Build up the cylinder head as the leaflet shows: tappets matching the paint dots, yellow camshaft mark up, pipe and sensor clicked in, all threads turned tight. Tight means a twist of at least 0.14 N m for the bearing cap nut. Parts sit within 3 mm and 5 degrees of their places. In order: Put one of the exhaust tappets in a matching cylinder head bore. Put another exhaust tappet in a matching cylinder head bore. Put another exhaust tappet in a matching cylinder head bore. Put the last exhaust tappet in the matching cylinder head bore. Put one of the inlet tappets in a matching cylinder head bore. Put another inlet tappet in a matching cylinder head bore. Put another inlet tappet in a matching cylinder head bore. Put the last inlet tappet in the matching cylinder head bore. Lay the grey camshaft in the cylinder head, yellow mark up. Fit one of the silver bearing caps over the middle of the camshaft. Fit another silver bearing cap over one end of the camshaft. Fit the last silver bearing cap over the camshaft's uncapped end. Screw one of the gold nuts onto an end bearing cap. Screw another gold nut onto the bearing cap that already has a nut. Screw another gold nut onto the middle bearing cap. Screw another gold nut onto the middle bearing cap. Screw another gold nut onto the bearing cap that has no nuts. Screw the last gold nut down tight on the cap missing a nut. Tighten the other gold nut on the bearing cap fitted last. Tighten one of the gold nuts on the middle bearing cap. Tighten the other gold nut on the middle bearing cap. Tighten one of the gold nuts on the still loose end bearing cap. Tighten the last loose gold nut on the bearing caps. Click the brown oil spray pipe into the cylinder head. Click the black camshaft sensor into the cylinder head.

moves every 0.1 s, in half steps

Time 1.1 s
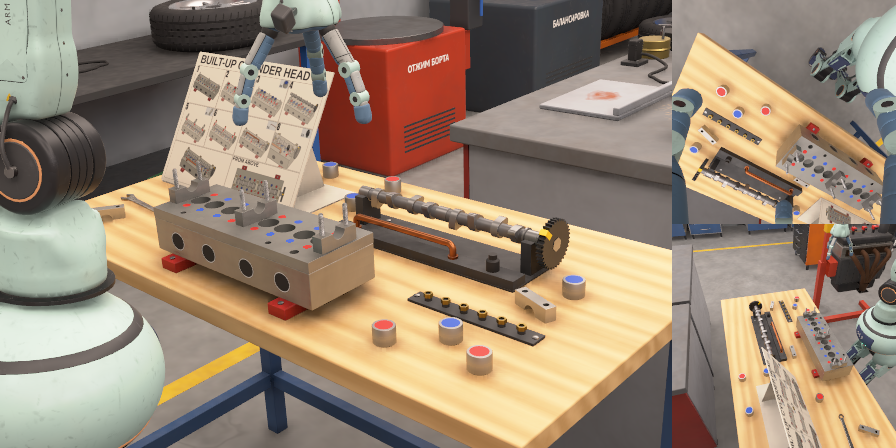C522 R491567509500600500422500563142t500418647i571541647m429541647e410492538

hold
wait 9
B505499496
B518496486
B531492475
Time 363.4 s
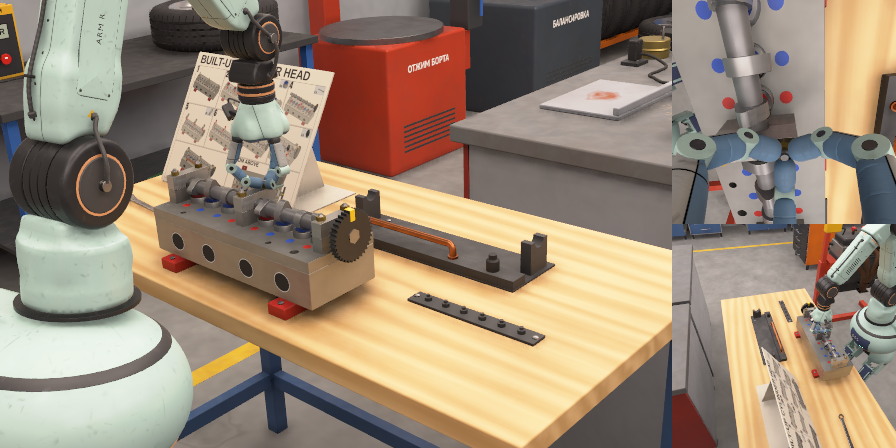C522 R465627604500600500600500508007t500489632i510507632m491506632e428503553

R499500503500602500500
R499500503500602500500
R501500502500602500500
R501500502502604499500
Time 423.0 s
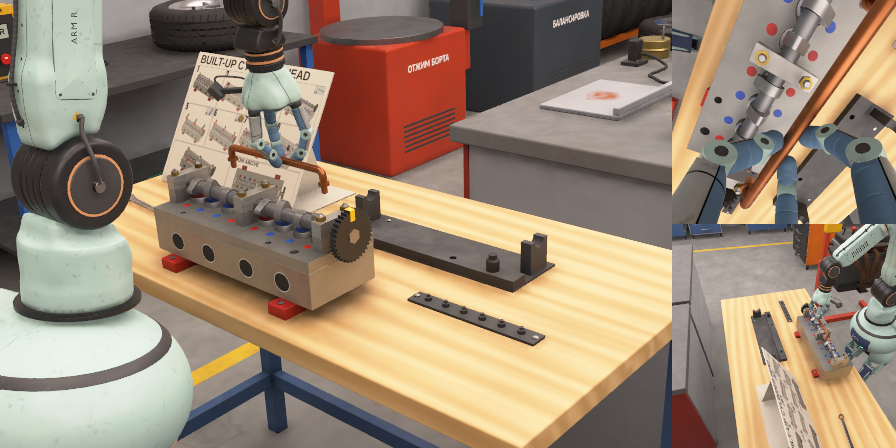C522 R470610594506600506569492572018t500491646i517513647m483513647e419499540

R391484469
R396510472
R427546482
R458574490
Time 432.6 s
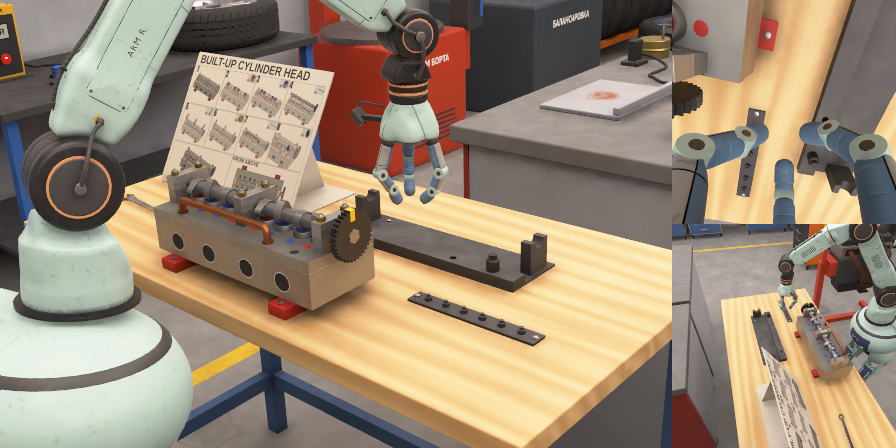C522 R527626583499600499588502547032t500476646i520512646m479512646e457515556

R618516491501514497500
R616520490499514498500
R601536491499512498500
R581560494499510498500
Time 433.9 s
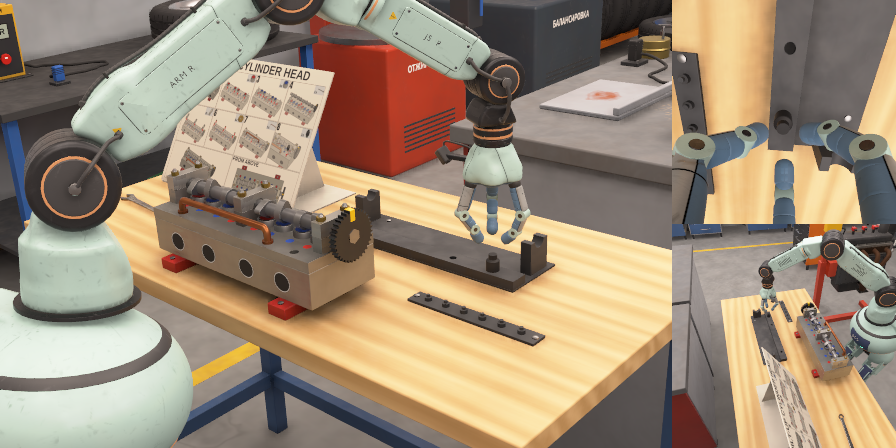C522 R555644580499600500593501537032t500476646i520512646m479512646e482539558

R501540497
R502542499
R500536500
R500526500
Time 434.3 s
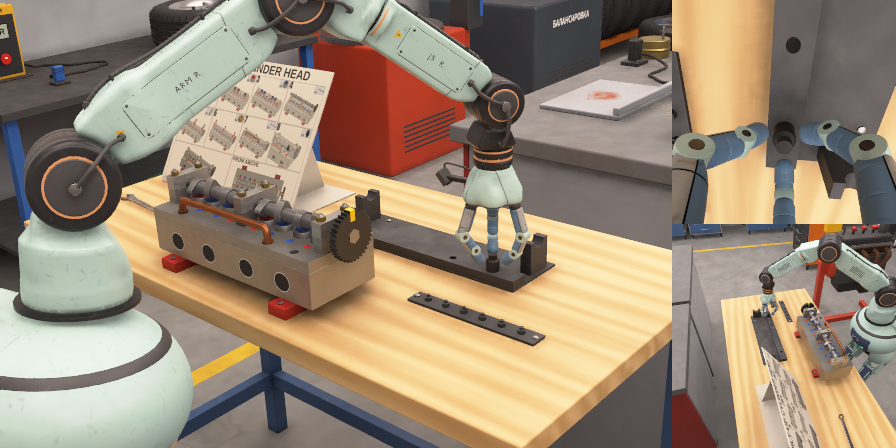C522 R556653580500600499593500537032t500476646i520512646m479512646e485543559

R500514500
R500504500
hold
hold
Rt500504500i496498500m503498500
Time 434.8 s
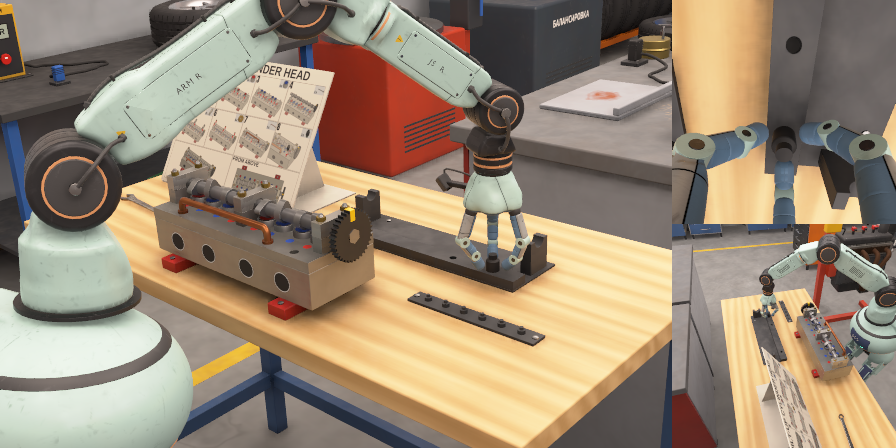C522 R556654580500600500593500537032t500476646i520512646m479512646e485544559

hold
Rt500504500i496498500m503498500
Rt500504500i496497500m504498500
Rt500504500i496497500m504498500
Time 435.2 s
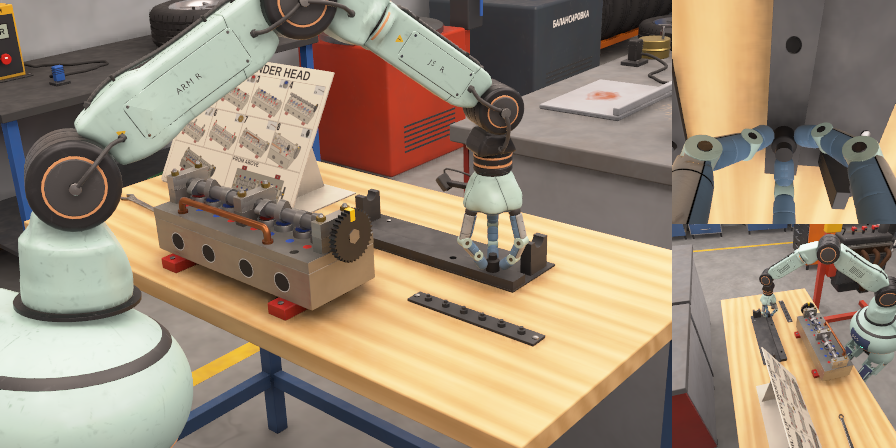C522 R556654580500600500593500537021t500482646i516509647m483510646e485544559

Rt500504500i496497500m504498500
Rt500499500i500500499m504498500
Rt500505498i493496496m506496497
Rt500515492i480488488m518489489
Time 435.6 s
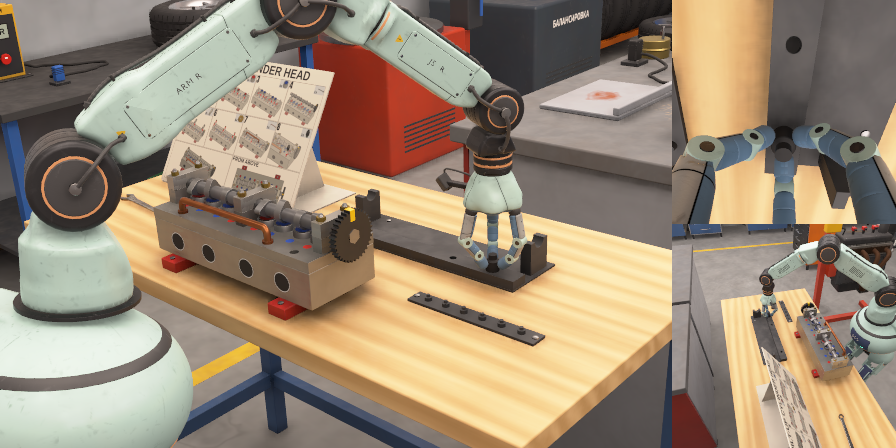C522 R556654580500600500593500537018t500483647i514508646m485508646e485544559

Rt500520490i476486485m522487485
R500488500m521488486
R500464500t500518490i479487486
R490436497
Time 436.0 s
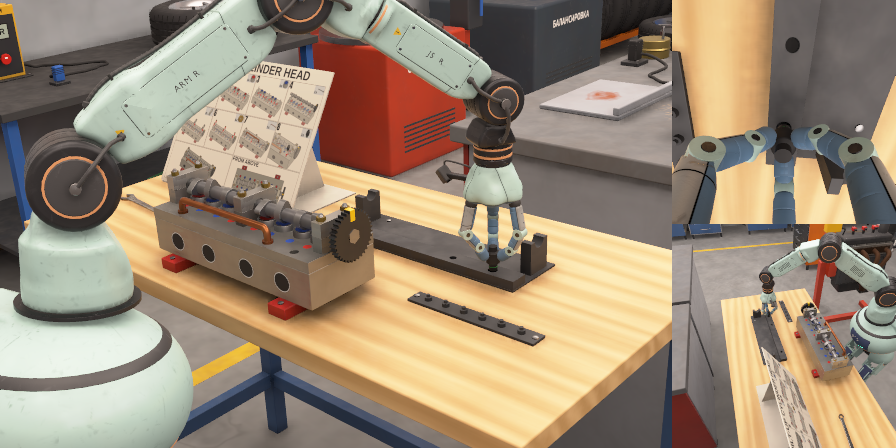C522 R555649580500600500593500537015t500484646i513508646m486508646e484542559

R475412494
R450408491
R424418483t500519490i477486485m522487485
R403432480t500521488i475484482m525485482
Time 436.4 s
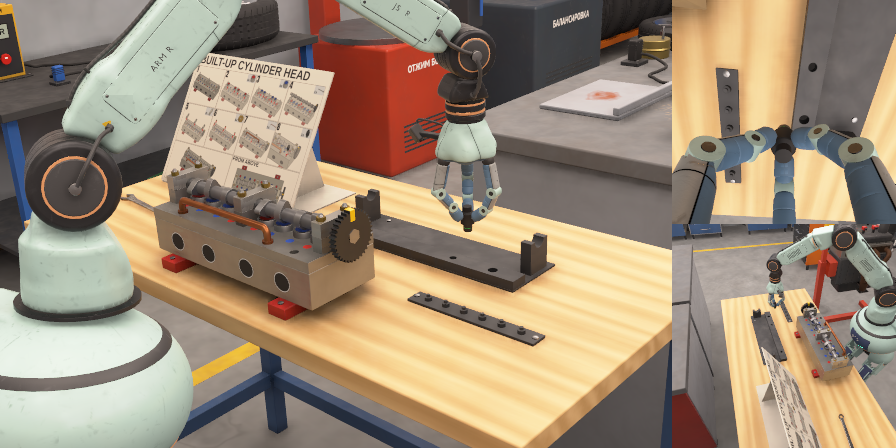C522 R543630577501600500593499537015t500484646i513508646m486508646e472526556

R394442479t500523486i472483479m528484479
R392448478t500524485i471482477m529483478
R390450478
R389450476
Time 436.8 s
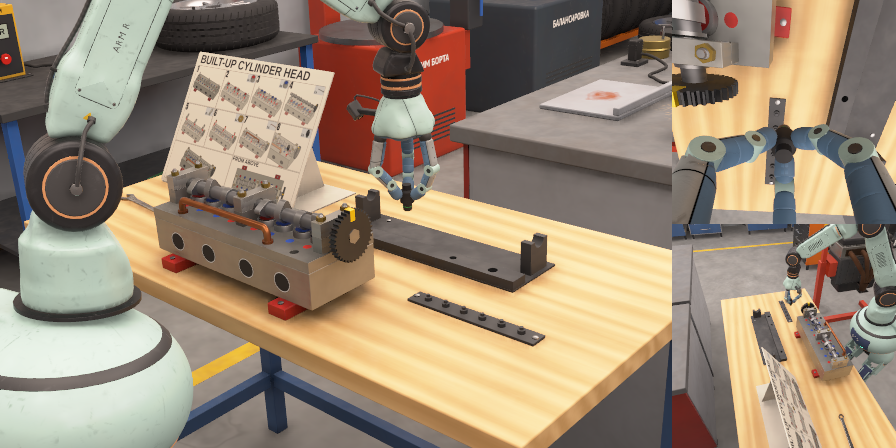C522 R519618572501600500593499537015t500485645i513508646m486508646e451510551

R389448476
R389450476
R387454477
R387476477
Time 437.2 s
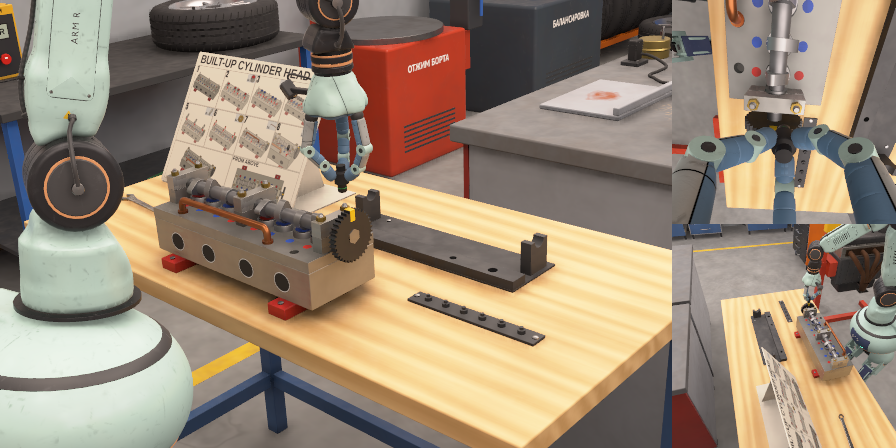C522 R494608567501600500593499537015t500485645i513508646m487508646e427500543

R390510478
R415548482
R449580489
R477584496
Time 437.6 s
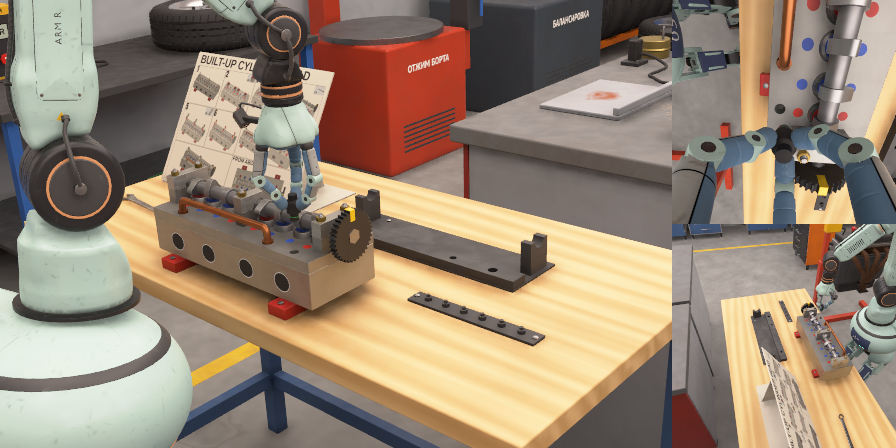C522 R478620564500600499593500537015t500485645i513508646m487508646e417498539

R491568499
R497540499
hold
R498502501t500522487i474482480m526484480
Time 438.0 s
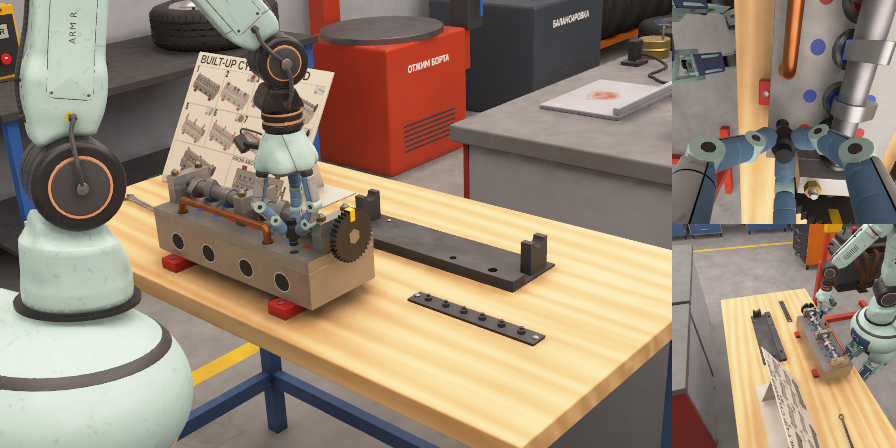C522 R478627564500600499593500537015t500485645i513508646m487509646e424499542

R498500501t500517491i480485486m520487486
R500500500
Ri479486486
hold
R500502500
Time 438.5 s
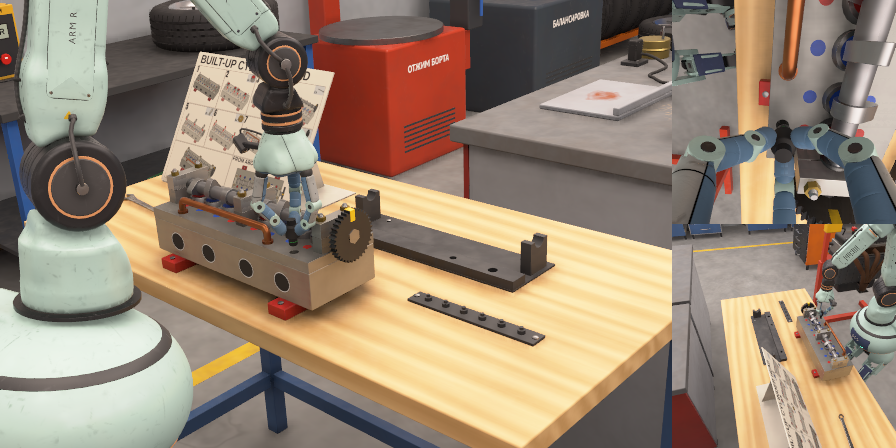C522 R478628564500600500593500537015t500484646i513508646m486508646e424499542

R501508497
R501510497
R502510499
R500510500
